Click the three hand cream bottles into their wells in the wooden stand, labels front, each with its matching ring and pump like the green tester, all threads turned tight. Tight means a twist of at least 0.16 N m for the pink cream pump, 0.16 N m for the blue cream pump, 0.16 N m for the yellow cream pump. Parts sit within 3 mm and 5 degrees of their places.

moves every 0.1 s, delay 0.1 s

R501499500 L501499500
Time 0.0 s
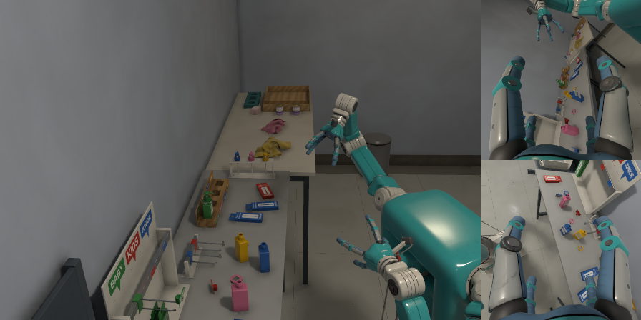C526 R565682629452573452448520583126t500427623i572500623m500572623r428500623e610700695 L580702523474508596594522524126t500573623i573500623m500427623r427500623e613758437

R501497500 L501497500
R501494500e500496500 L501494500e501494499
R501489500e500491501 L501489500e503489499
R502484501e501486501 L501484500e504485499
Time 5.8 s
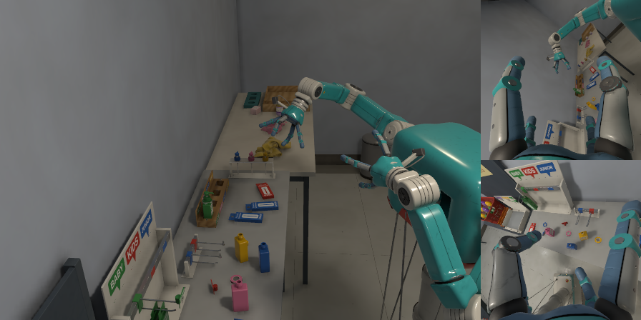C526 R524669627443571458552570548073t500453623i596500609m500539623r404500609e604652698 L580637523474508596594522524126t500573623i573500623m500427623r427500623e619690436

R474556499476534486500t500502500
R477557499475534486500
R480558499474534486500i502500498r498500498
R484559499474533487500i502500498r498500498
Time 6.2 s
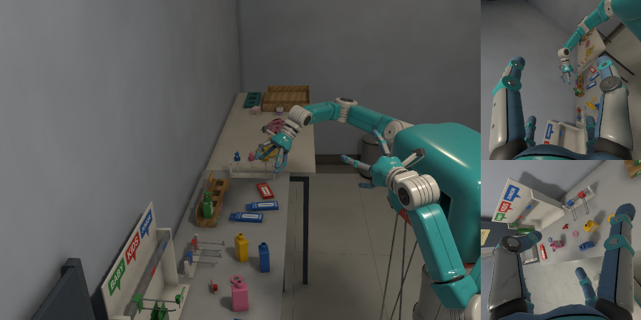C526 R514695626439570463578562490076t500455623i592500612m500544623r408500612e598668696 L580637523474508596595522524126t500573623i573500623m500427623r427500623e619690436

R486560499475532488500i502500498r498500498
R488561499476531489500i504500496r498500498
R490561498477529490500r498500498
R492560497477527491500
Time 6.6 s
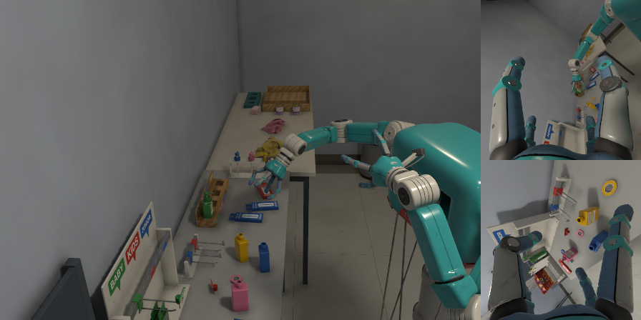C526 R508721625435568466570535438076t500455623i592500612m500544623r409500613e597690690 L580637523474508596595522524126t500573623i573500623m500427623r427500623e619690436

R492560496479526491500
R491557495481523492500
R489548494485518494500
R489537494489513496500
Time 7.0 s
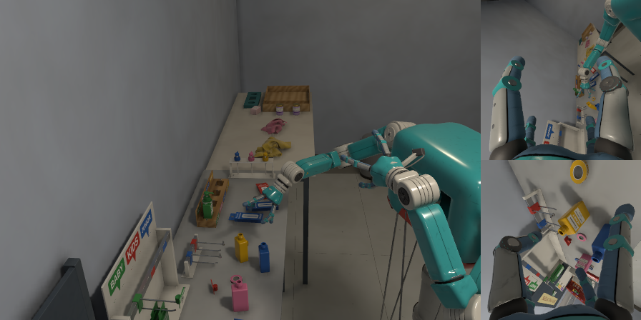C526 R504746623433568469547507412076t500455623i592500612m500544623r410500614e600711678 L580637523474508596595522524126t500573623i573500623m500427623r427500623e619690436

R491523495494508498500
R493512497497504499500
R496505499
R498502499
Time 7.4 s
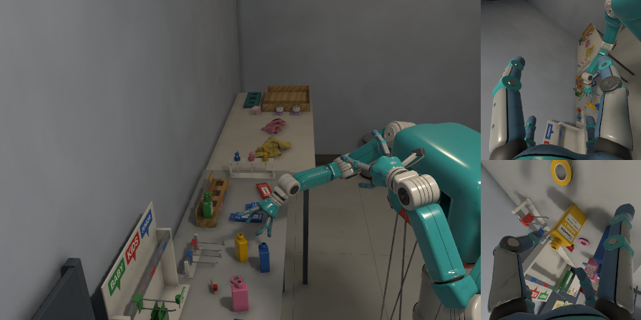C526 R501753621432567470540500408076t500455623i592500612m500544623r410500614e599716673 L580637523474508596595522524126t500573623i573500623m500427623r427500623e619690436

hold
R500498500
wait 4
R501497500
hold
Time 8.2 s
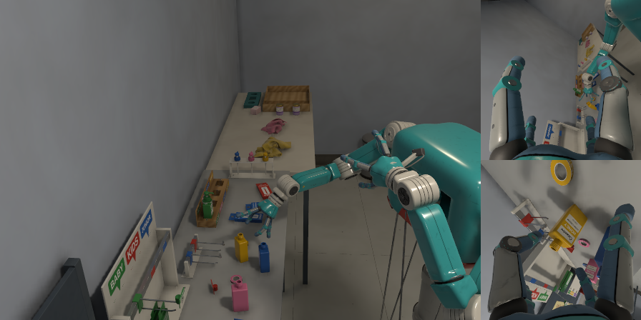C526 R500753621432567471540500408076t500455623i592500612m500544623r410500614e599716672 L580637523474508596595522524126t500573623i573500623m500427623r427500623e619690436

hold
hold
R493504498
R486510496499499501500
R485512495
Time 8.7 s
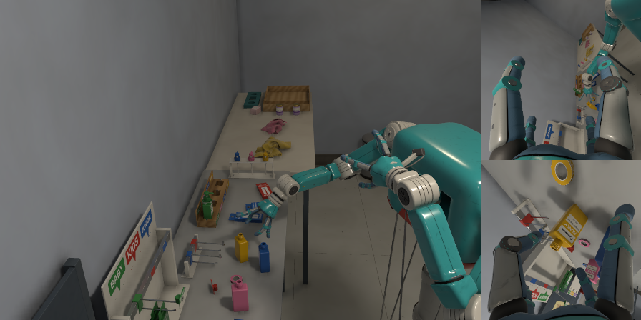C526 R498754620432567470540500408076t500455623i592500612m500544623r410500614e597717670 L580637523474508596595522524126t500573623i573500623m500427623r427500623e619690436

R489511496
R490511496
R490512495t500504500m500496500r494500494
R489512495t500512500m500488500
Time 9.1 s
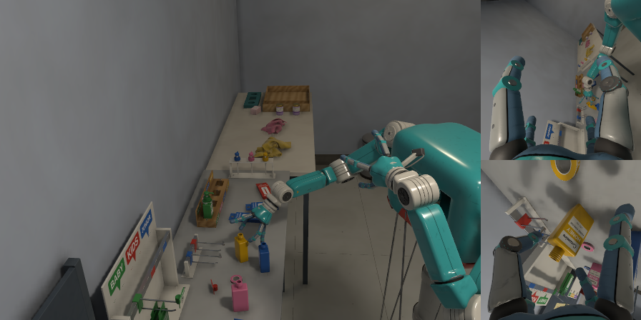C526 R493760618432567469541500409076t500455623i592500612m500544623r410500614e593718665 L580637523474508596595522524126t500573623i573500623m500427623r427500623e619690436

R490511495t500512500m500488500
R494506497t500512500m500488500
Rt500505499m500493499
Rt500520492i502500498m500473489r498500498
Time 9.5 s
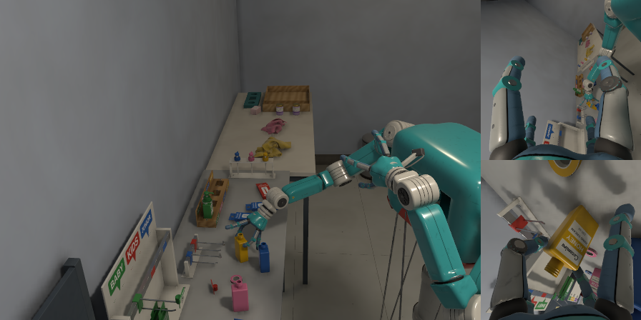C526 R489764616432567469541500409052t500467624i592500612m500533623r408500612e591718662 L580637523474508596595522524126t500573623i573500623m500427623r427500623e619690436

Rt500534481i499500500m500455470r500500499
Rt500542470i497500502m500448453r503500502
Rt500540471i497500503r503500503
Rt500540471i497500502r503500502
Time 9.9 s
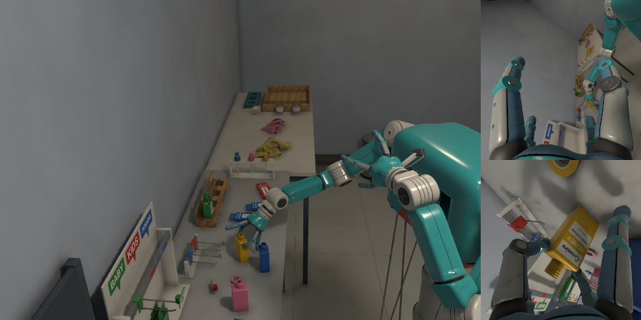C526 R489765616432567469541500409045t500471622i588500615m500530622r412500615e591718662 L580637523474508596595522524126t500573623i573500623m500427623r427500623e619690436

Rt500539472m500449453r502500501
Ri498500501r502500501
Ri496500502r504500502
Ri496500503r505500503
Ri495500503r505500503
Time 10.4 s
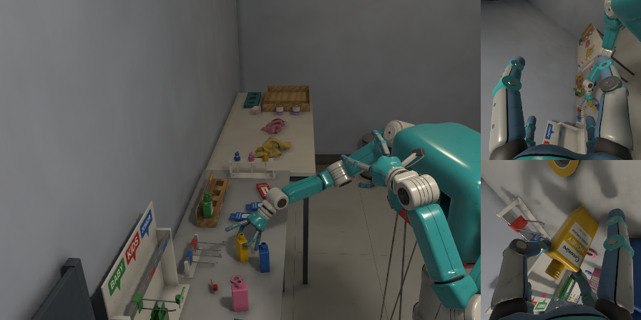C526 R489765616432567469541500409044t500472621i584500618m500530622r416500618e591718662 L580637523474508596595522524126t500573623i573500623m500427623r427500623e619690436

R501496501r505500503
R501485501i499500500
R501471502i500500499r502500501e498491511
R502455510500502500500i499500500e499485519
